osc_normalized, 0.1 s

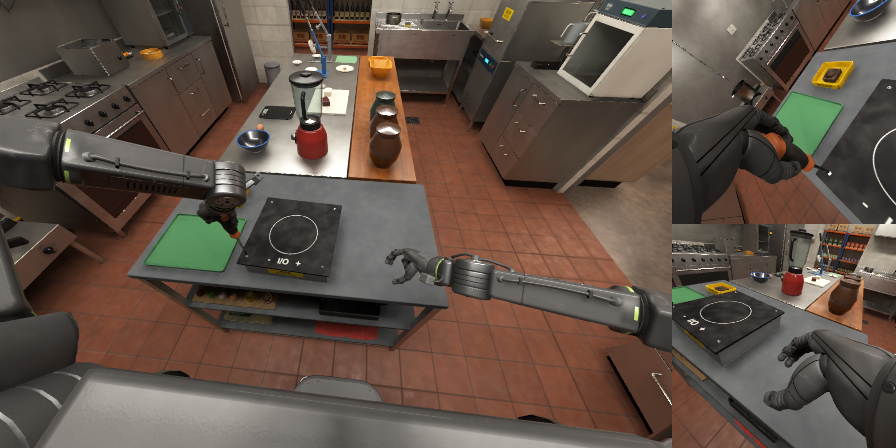R 417 -117 173, -10 51 -85, 98 21 1, 44, tips 13 11 105, 20 68 105, 6 68 105, -8 34 55, -18 33 50. L 472 329 262, 0 0 -100, -36 -93 0, 25, tips 13 -19 104, 20 -56 105, 5 -58 105, -9 -36 47, -18 -35 43. Base. Head 6 52. Camera 129 8 722, 62 6 -78, 10 -99 0

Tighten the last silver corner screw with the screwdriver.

[0.000, 0.000, 0.000, 0.000, 0.000, 0.000, -0.09, 0.000, 0.000, 0.000, 0.000, 0.000, 0.000, 0.000, 0.000, 0.000, 0.000, 0.000, 0.000, 0.000, 0.000, 0.000, -0.005, -0.007, -0.006, 0.011, 0.015, 0.001, 0.76, 0.000, 0.000, 0.000, 0.000, 0.000, 0.000, 0.000, 0.000, 0.000, 0.000, 0.000, 0.000, 0.000, 0.000, 0.000, 0.000, 0.000, 0.000, 0.000, 0.000]
